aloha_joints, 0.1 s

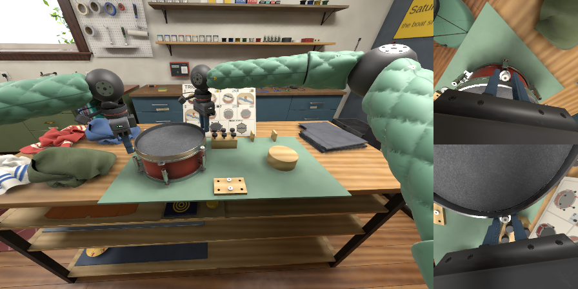R joints 112 20 -102 96 -70 84 -50, 747 69 131, 0 -1 -100, 84 54 -1, 26. L joints 114 68 -98 127 105 -96 2, 582 325 131, 0 0 -100, 84 54 0, 26. Torso joints 482. Base. Head 1 32. Camera 151 5 422, 84 1 -54, 2 -100 0
[1.986, 1.187, -1.706, 2.220, 1.837, -1.674, 0.040, 0.24, 1.963, 0.357, -1.780, 1.677, -1.219, 1.472, -0.880, 0.23, 0.482, 0.000, 0.000, 0.000, 0.017, 0.557]

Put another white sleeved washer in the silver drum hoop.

[1.987, 1.187, -1.705, 2.220, 1.838, -1.674, 0.040, 0.24, 1.967, 0.357, -1.776, 1.676, -1.215, 1.477, -0.880, 0.23, 0.482, 0.000, 0.000, 0.000, 0.020, 0.557]
